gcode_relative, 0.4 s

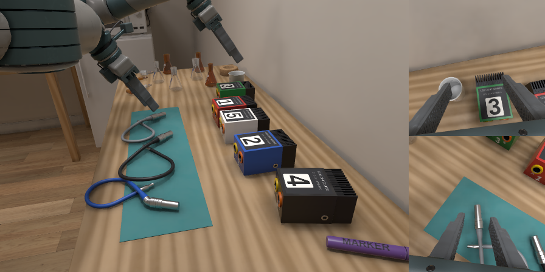R 582 319 55, 45 20 -87, 41 -91 0, 44. L 863 413 151, 56 -4 -83, -6 -100 1, 92. Camera 609 -478 353, 14 87 -47, 98 -18 -5

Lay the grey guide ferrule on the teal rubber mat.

T1 G91 G1 X-14.1 Y-6.4 Z54.0 A0.0 B0.0 C0.0 S50.1
